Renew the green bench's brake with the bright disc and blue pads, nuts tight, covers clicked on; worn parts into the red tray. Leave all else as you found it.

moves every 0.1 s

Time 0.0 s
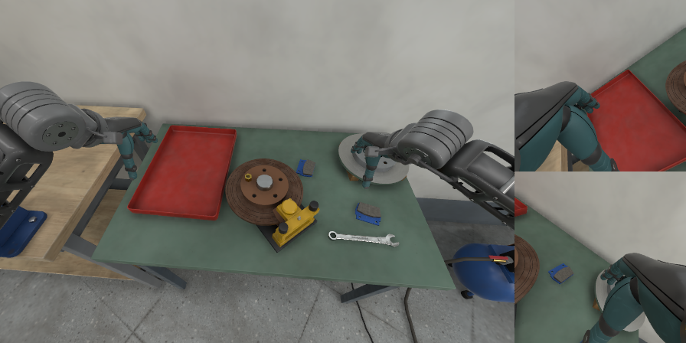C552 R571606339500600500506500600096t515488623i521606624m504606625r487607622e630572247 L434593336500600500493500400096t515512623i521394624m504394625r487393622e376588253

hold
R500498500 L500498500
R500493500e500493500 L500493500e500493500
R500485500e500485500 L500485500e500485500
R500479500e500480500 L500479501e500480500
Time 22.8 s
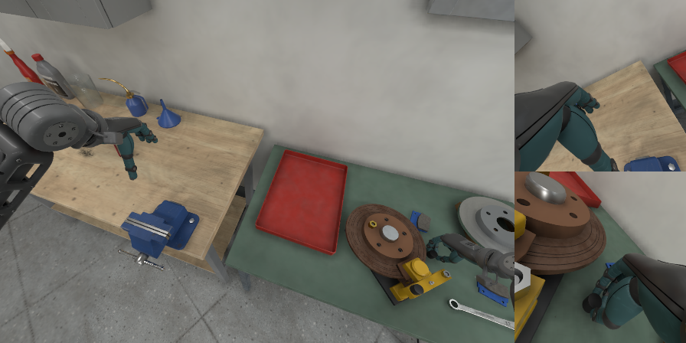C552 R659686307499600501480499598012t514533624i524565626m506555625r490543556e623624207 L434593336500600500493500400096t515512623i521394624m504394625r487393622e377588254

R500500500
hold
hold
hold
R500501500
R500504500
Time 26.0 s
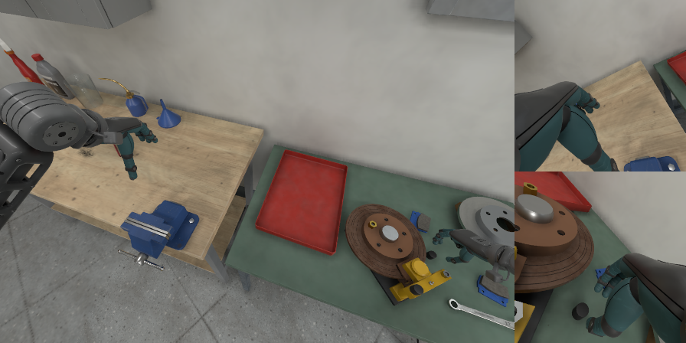C552 R659673307500600501490499599040t515519624i524575625m507574625r490540566e626622203 L434593336500600500493500400096t515512623i521394624m504394625r487393622e376588253

R496448497500520500500
R491451495500524500500
R484463490500528500500e496503480
R476477484500530500500e488512481
R470489480500531501500
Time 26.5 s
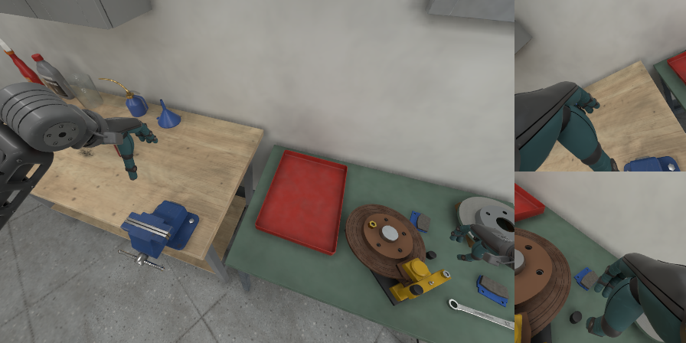C552 R651654301501600501538499593040t515519624i524575625m507574625r490540566e626621192 L434593336500600500493500400096t515512623i521394624m504394625r487393622e376588253

R468495479500531501500
R467497478500531500500
R466497477500531500500
R462498475500531501500
R460498473499531501500
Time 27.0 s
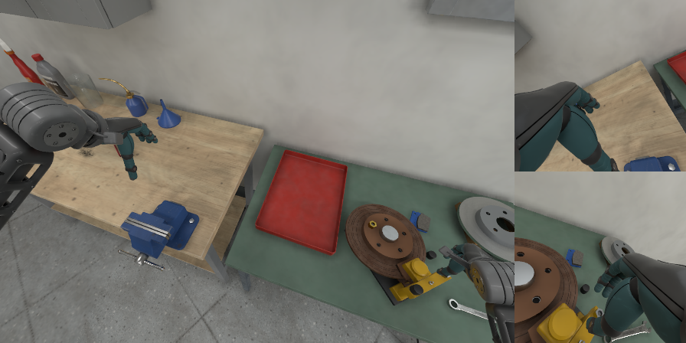C552 R632652288500600502583499556040t515519624i524575625m507574625r490540566e613632186 L434593336500600500493500400096t515512623i521394624m504394625r487393622e376588253

R457498471499531500500
R457498472499529500500
R466504478499523501500
R478510486499515501500e488508502
R489508494499507500500
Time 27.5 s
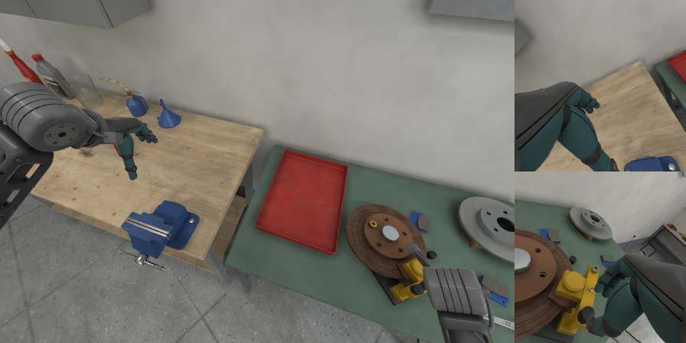C552 R615653276500600501598499517040t515519624i524575625m507574625r490540566e602640187 L434593336500600500493500400096t515512623i521394624m504394625r487393622e377588253

R497503498
hold
hold
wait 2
R500510500
R500520501
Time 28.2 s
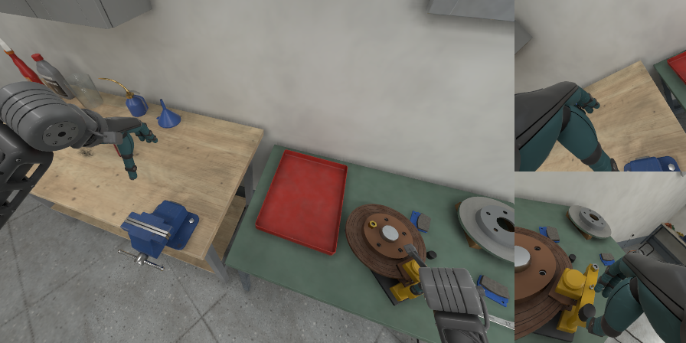C552 R615655276501600501599499517040t515519624i524575625m507574625r490540566e602640187 L434593336500600500493500400096t515512623i521394624m504394625r487393622e376588253

R500524500
R500522500500499501500
R500513500
R500504500500500500500
hold
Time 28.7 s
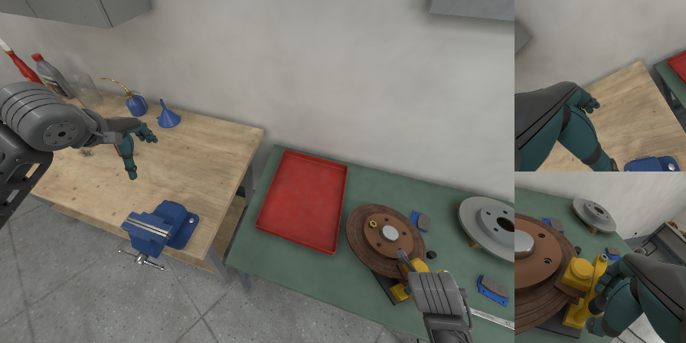C552 R615663276500600500598500518040t515519624i524575625m507574625r490540566e599640184 L434593336500600500493500400096t515512623i521394624m504394625r487393622e377588253

Rt500504500i500495500m500496500
hold
Rt500504500i500495500m500496500
Rt500503500i500495500m500496500
Rt500503500i500495500m500496500
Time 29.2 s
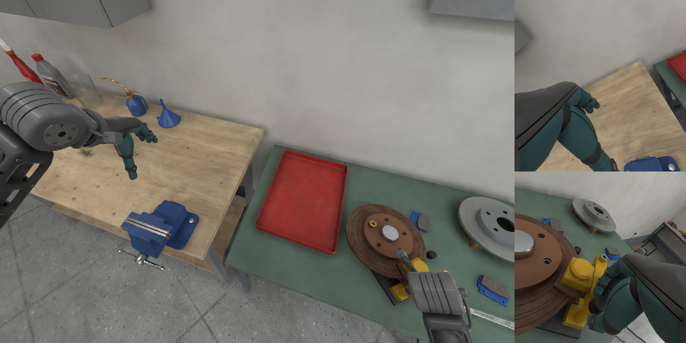C552 R615663276500600500598500518029t515524624i524567625m507569625r490540566e599640184 L434593336500600500493500400096t515512623i521394624m504394625r487393622e377588253

Rt500503500i500495500m500496500
Rt500503500i500495500m500496500
Rt500503500i500495500m500496500
Rt500503500i500495500m500496500
Rt500498500i500500499m500495500
Rt500503500i499496499m500498500
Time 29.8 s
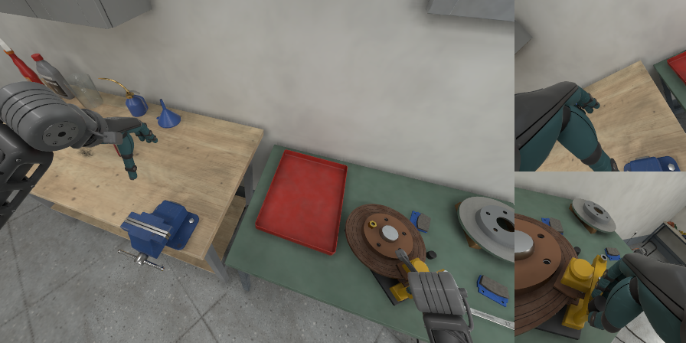C552 R615663276500600500598500518021t515526624i524562625m507563626r490540566e599640184 L434593336500600500493500400096t515512623i521394624m504394625r487393622e376588253

Rt501514496i498491497m499494497r500500498
Rt502525492i498486496m499490495r500500497
Rm499490495r500500497
Ri498486496m500489496r500500497
Ri497486495r500500497
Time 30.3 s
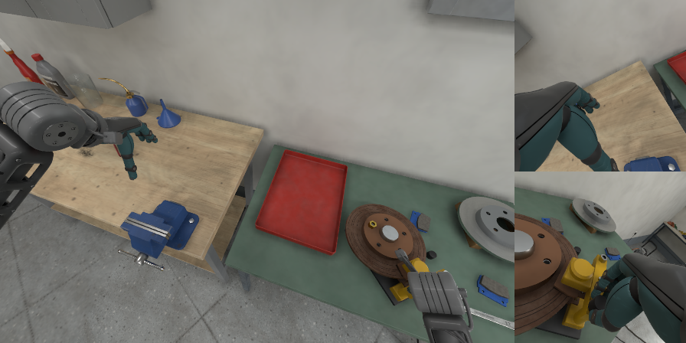C552 R615663276500600500598500518016t516530624i525560626m506562625r490540562e599640184 L434593336500600500493500400096t515512623i521394624m504394625r487393622e376588253

Rr500500497
R499498500t502524491i497485494m499489494r500500497
R499496500
R499496500t502526490i496484494m499488494r500501498
R500496500r500501498
Rt502525491
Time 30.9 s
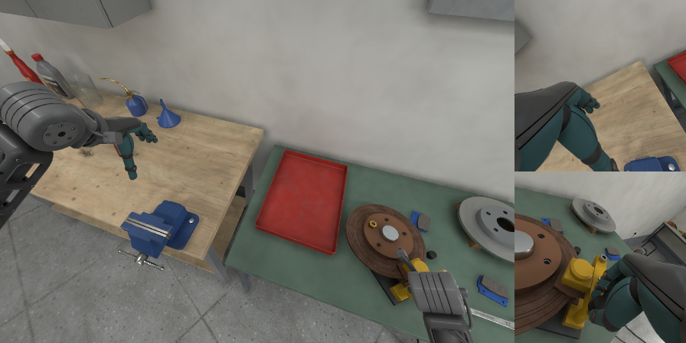C552 R615663276500600500598500518016t515530624i524561626m505562625r490541557e599640184 L434593336500600500493500400096t515512623i521394624m504394625r487393622e377588253

Ri497483493r500501499
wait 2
Rt503530488i496481492m500485493r500501499
Rt503531487i496480492
R500495500
R500494499i497479491
R500493499
R500497500
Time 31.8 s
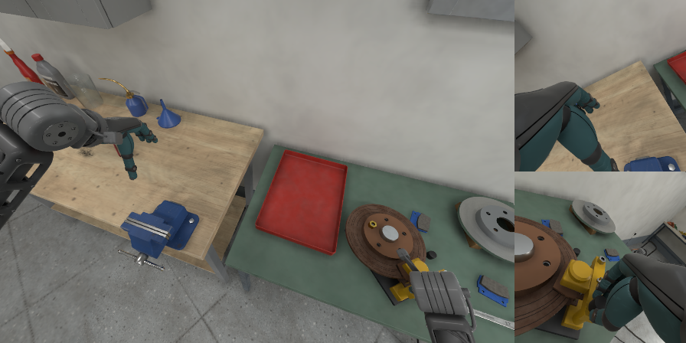C552 R615661276500600501598500518016t515530624i522561626m506562625r490543556e600640184 L434593336500600500493500400096t515512623i521394624m504394625r487393622e376588253

hold
R500501499
hold
R500501500
hold
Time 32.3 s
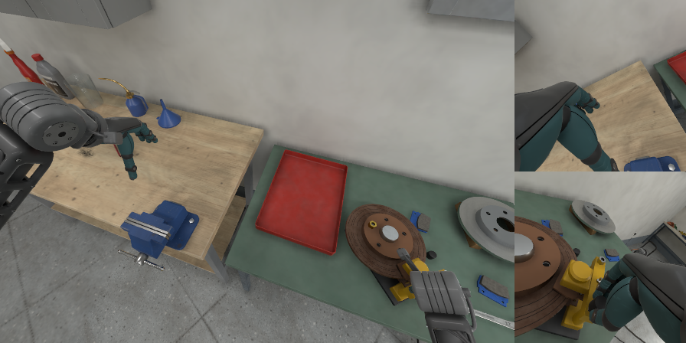C552 R615661276500600501598500518016t515530624i521561626m506562625r490543556e600640184 L434593336500600500493500400096t515512623i521394624m504394625r487393622e377588253

hold
Rt502528488i499482492m500487494
Rt501524491i500484494m500490496
R500498499t501520493i500486495m500491496
R500495499t502518494i499488496m500492497
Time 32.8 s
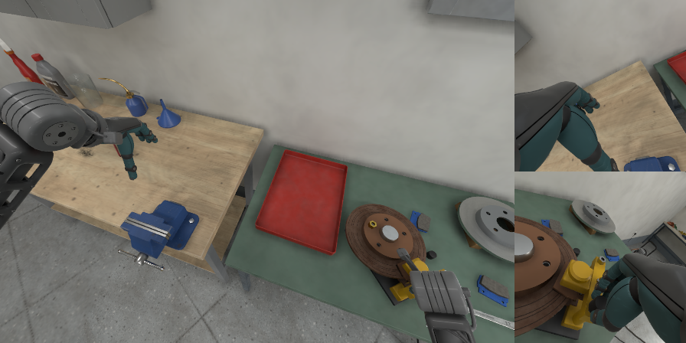C552 R615661276500600500598500518016t513530624i524560625m506562625r490543556e600640184 L434593336500600500493500400096t515512623i521394624m504394625r487393622e376588253

R500492500t503516495i497489496
R500492500t503515496m500492497
R500495500t503514496i498490497m500493497
hold
Ri498491497m500494498
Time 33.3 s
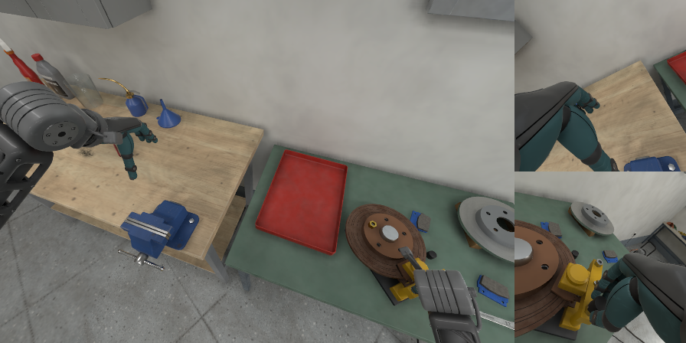C552 R615658276500600500598500518016t514529624i524559626m506562625r490543556e600640185 L434593336500600500493500400096t515512623i521394624m504394625r487393622e377588253

Rt502514496m500495498
R500498500
R500487500500498500500e507497504
R497477501500496500500e510496506
R485486506500488500500t503513497
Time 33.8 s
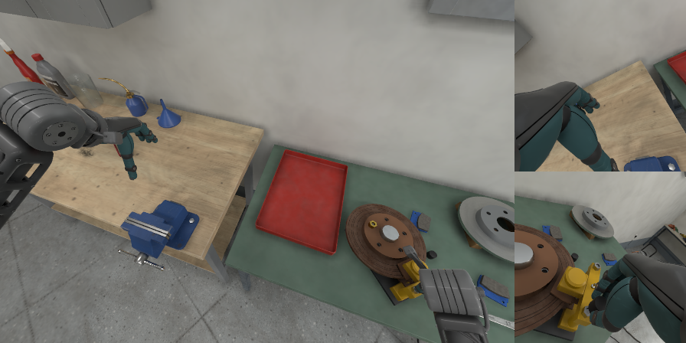C552 R615653276500600500598500521017t514529624i524560626m506562625r490543556e602639187 L434593336500600500493500400096t515512623i521394624m504394625r487393622e376588254

R471502510500481500500
R462516511499478500500
R459523513500477500500
R459526514500478500500
R459526513500478501500e503498499
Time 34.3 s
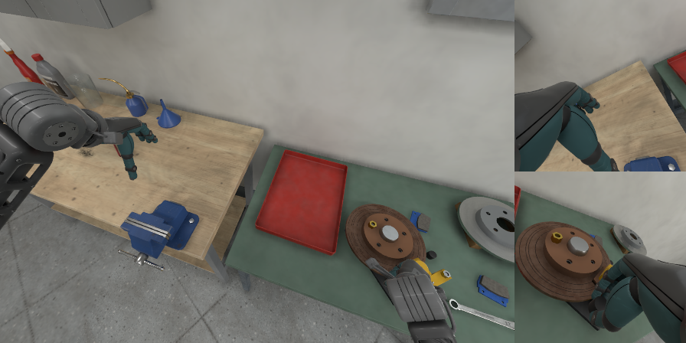C552 R595661282501600500582500557017t514528624i523559626m506562625r490543556e603639185 L434593336500600500493500400096t515512623i521394624m504394625r487393622e376588253

R459525513500478501500e504498502
R460525514501479500500
R459526514501479500500
R459526513500479501500
R460525513500479501500
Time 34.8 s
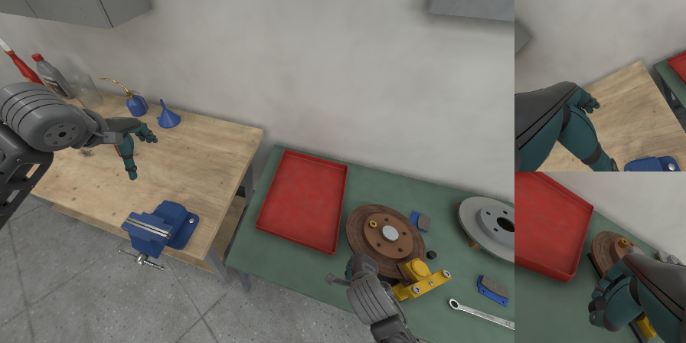C552 R573675289501600500553500585017t514528624i523559626m506562625r490543556e603639188 L434593336500600500493500400096t515512623i521394624m504394625r487393622e377588253

R462525513500480501500
R471524510500485501500t504514496m500496499
R482521506500491501500
R492512502
R498504500m500496498
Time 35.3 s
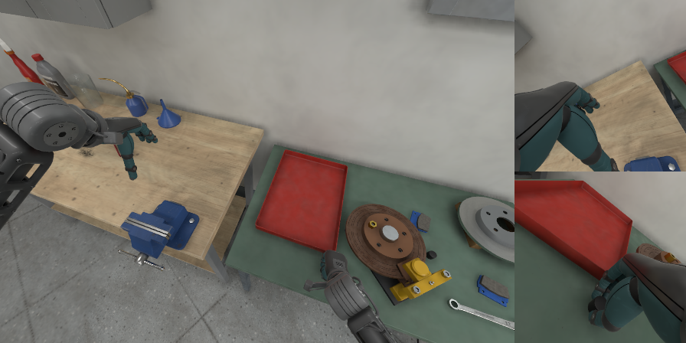C552 R559686294500600500532500595017t515529624i524560626m506562626r490543556e600641192 L434593336500600500493500400096t515512623i521394624m504394625r487393622e377588253

R500501500500500500500t502514496
hold
hold
R501502500
R501504500
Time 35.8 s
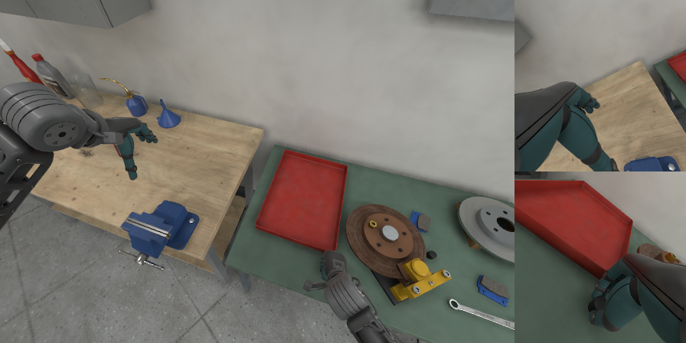C552 R559687294500600500532500595017t515529624i524560626m506562625r490543556e600641192 L434593336500600500493500400096t515512623i521394624m504394625r487393622e376588253

R500505500e503499501
R500505500
R501505500
R500505500
R500500500
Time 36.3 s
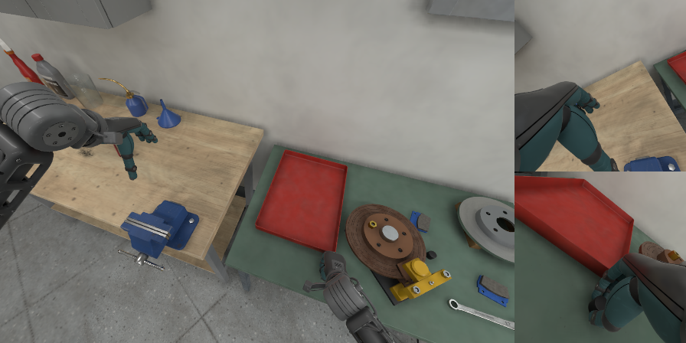C552 R559689294500600500532500595017t515529624i523560626m506561625r490543556e601641193 L434593336500600500493500400096t515512623i521394624m504394625r487393622e376588253

R500499499
hold
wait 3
Rt501509498i499494498m500498500
Rt500502500i500499500m500499500
Rt500498500i500501500m500501500
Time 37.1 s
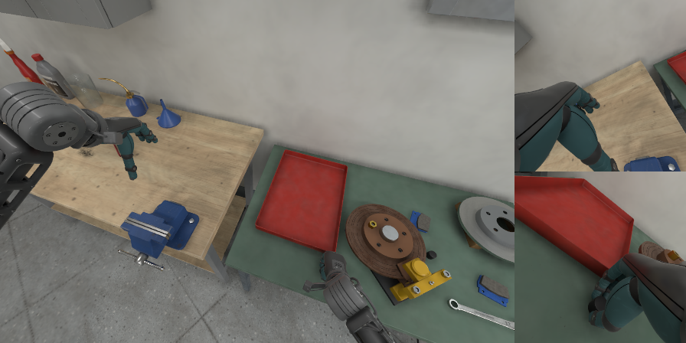C552 R559688294500600500532500595019t515527624i524561626m506562625r490543556e601641193 L434593336500600500493500400096t515512623i521394624m504394625r487393622e376588253

Rt500497500i500503500m500503500
Rt500494500i500509500m500507500r500500501
Rt501489500i500515500m500512500r500499505
Rt500494500i500511500m500509500r500497506
Rt500498500r500498507
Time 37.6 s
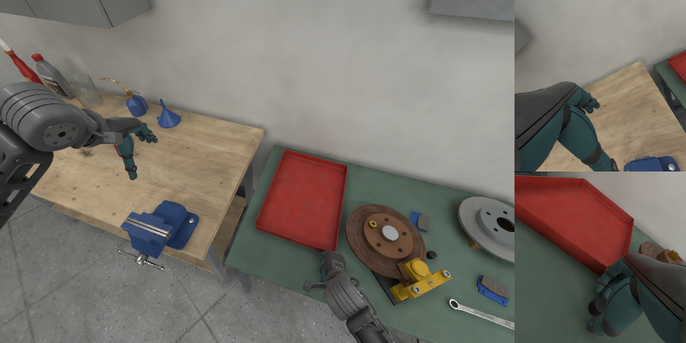C552 R559688294500600500532500595041t515518624i524575626m506574625r490541561e601641193 L434593336500600500493500400096t515512623i521394624m504394625r487393622e376588253

Rr500499505
Ri500499500r500500504
hold
hold
R500489500
R500478500
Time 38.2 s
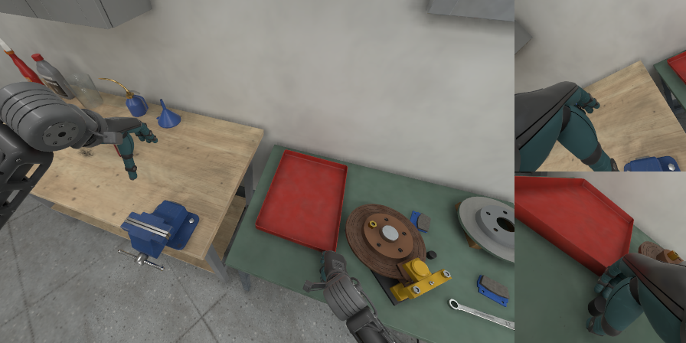C552 R559687294500600500532500595040t515519624i524574626m506574625r490540566e601641193 L434593336500600500493500400096t515512623i521394624m504394625r487393622e377588253

R500474500
R500476500
R500485500
hold
hold
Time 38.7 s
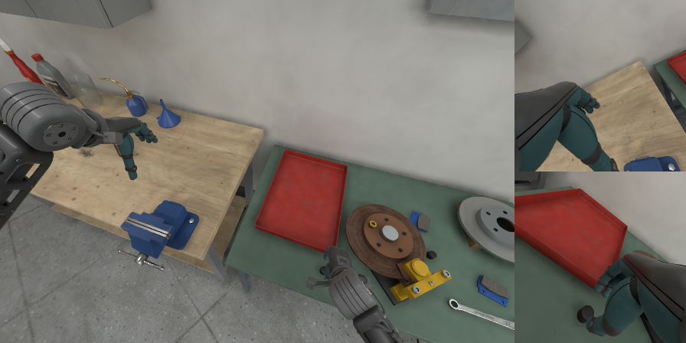C552 R559677294500600500532500595040t515519624i524574626m506574625r490540566e602641194 L434593336500600500493500400096t515512623i521394624m504394625r487393622e376588253

hold
Rt500499500i500502500m500499499
Rt500493501i498510501m499490495
Rt500482501i495521501m499478480
Rt500474499i495526498m500472461
Rt500476498i494520497m501481457
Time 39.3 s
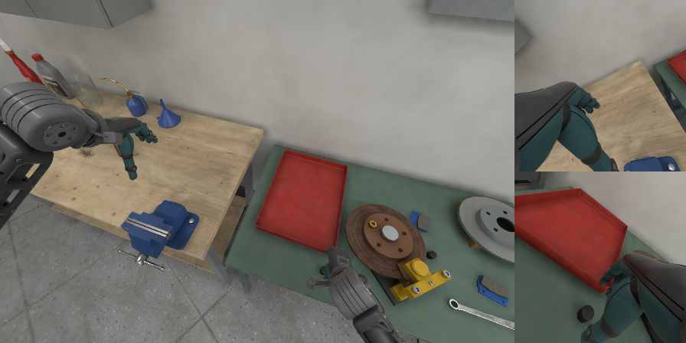C552 R559677294500600500532500595060t515498625i519599626m505546594r490540566e602641194 L434593336500600500493500400096t515512623i521394624m504394625r487393622e376588253

Rm501494473
Ri497504499m501499489
Rm500500497
hold
R507497499t500516501i500489501
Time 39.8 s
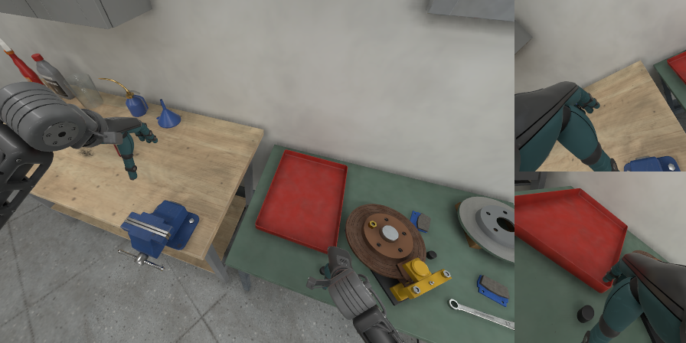C552 R560677293500600500532500595070t515488623i515604624m506544575r490540566e602641194 L434593336500600500493500400096t515512623i521394624m504394625r487393622e377588253

R519492498i500488501
R532488496t500514500i500487500
R543484495t500511500i500488500e531479487
R547482494t500514500i500487500e534474485
R549481494t500514500i500487500
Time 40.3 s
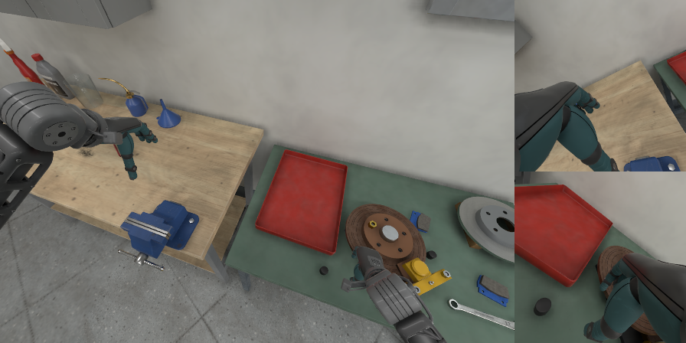C552 R580669291500600500532500595034t515514624i515581625m506544575r490540566e614632189 L434593336500600500493500400096t515512623i521394624m504394625r487393622e376588253

R548481494t500511500i500488500
R548481495t500509500i500488500
R548482495t500508500i500493500
R548482494t500502500i499495500
R548482494t500503500i499497500
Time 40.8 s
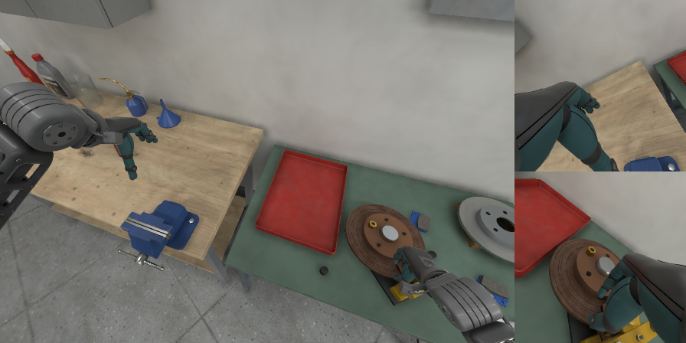C552 R606659288500600500532500595016t515525624i515568625m506544574r490540566e626617179 L434593336500600500493500400096t515512623i521394624m504394625r487393622e376588253

R549482494i500497499m500500499
R549481494t501508498i501492498m500500498r500500498
R548481494t500502500i500498500m501500500r500500501
R547484494t501505498i501494499m500500499r500500499e503490490
R546490495t500498501i500503501m500500501r500500501e503491493
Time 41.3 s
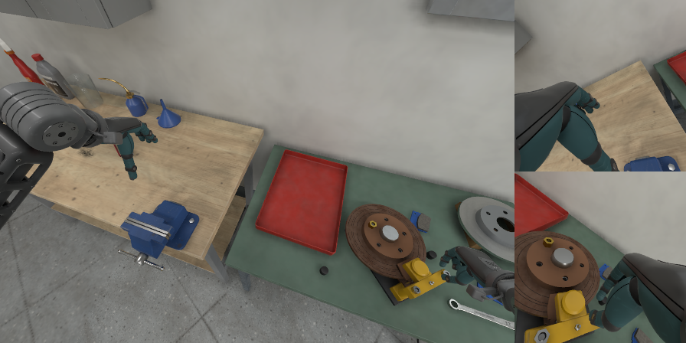C552 R633650285500600500532500595007t516531623i516562624m507543573r490540565e629609172 L434593336500600500493500400096t515512623i521394624m504394625r487393622e376588253

R535502496t500497501
R516518498i499504501
R503522499500499500500
R499512500
hold
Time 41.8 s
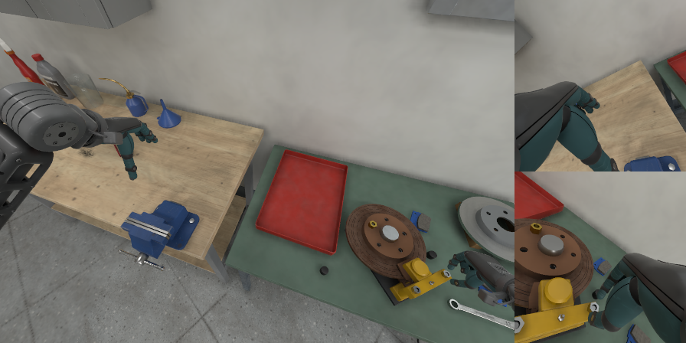C552 R640656285500600500531500595012t515527625i515566625m506544574r490540566e629609171 L434593336500600500493500400096t515512623i521394624m504394625r487393622e376588253

hold
hold
R504507503501501500500
R507513505
R505516504
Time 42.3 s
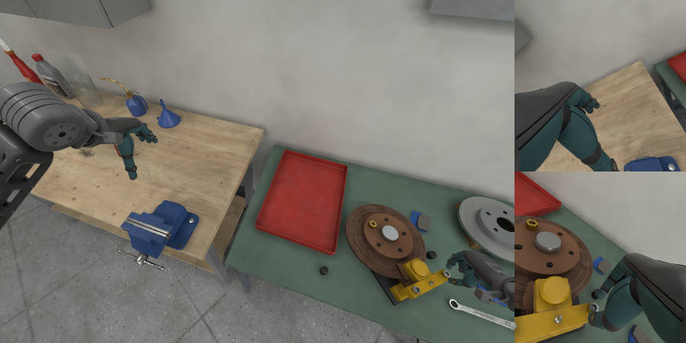C552 R641660286500600501532499595012t515527625i515566625m506544574r490540566e629610172 L434593336500600500493500400096t515512623i521394624m504394625r487393622e376588253

R504516502
R509511498
R513504494
R508500488
R496500486
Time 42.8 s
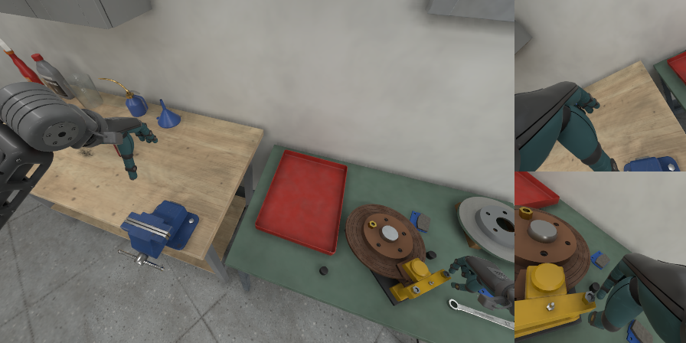C552 R645663283500600501532499595012t515527625i515566625m506544574r490540566e628611170 L434593336500600500493500400096t515512623i521394624m504394625r487393622e376588253

R480500495
R472500508e500503505
R480500524e509500520
R498501529i502491499
R522499516
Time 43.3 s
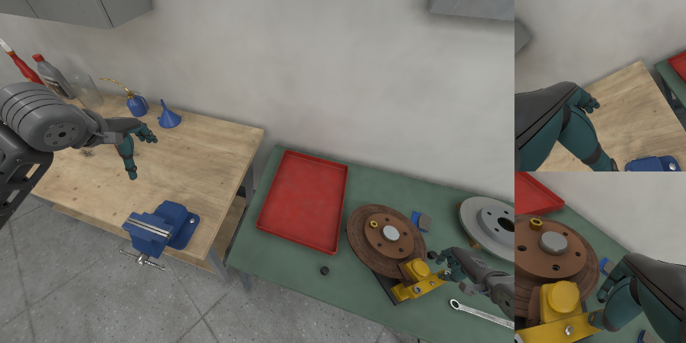C552 R640663291500600501532499595013t516526625i515566625m507543574r490540566e629611175 L434593336500600500493500400096t515512623i521394624m504394625r487393622e377588253

R531499496t500501500i500499500
R518501477
R502500470t493507499
R481499484t495505499i500501500
R470500504t498501500
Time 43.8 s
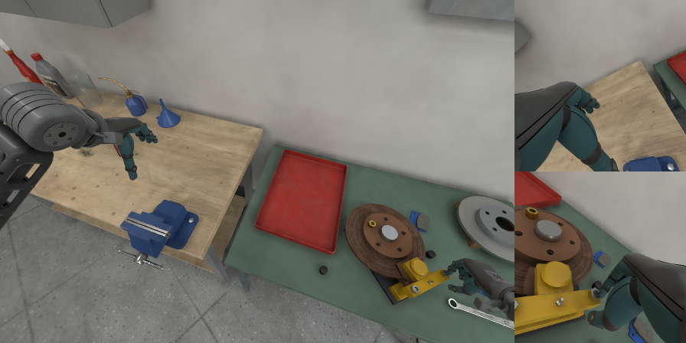C552 R642663282501600501533499594015t516528624i514573626m507544574r490540566e626611168 L435593336500600500493500400096t515512623i521394624m504394625r487393622e376588254

R480500524
R498501529t500499500i502491499
R522499515e512491516
R531499496i499499500
R518500477i499500500
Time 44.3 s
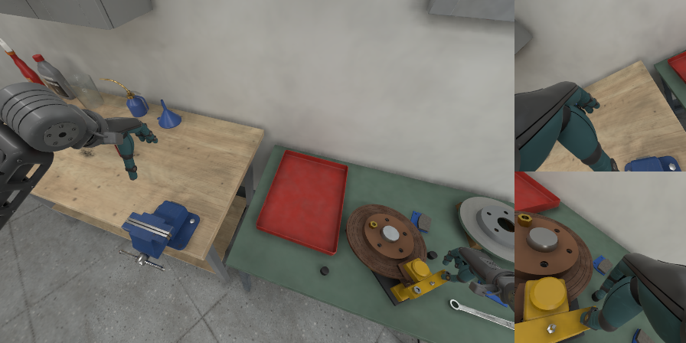C552 R645663288499600501532499595018t524521625i515566626m507543574r490540566e630610176 L434593336500600500493500400096t515512623i521394624m504394625r487393622e377588253

R502499470t490506499
R481499484t494505499
R470501504t499501500
R480500523
R499501529i502491498
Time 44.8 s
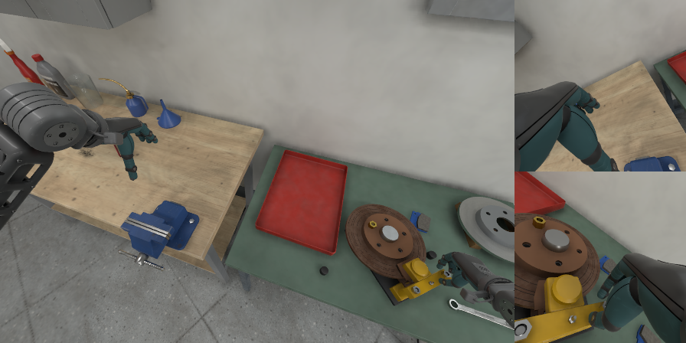C552 R638663288500600501532499595013t515527625i515567626m507543574r490540566e627612172 L434593336500600500493500400096t515512623i521394624m504394625r487393622e377588253

R522499516i501497499
R531499496i500499500
R518500477i500501500
R502500470t493507499
R481499484t495505499e491502482
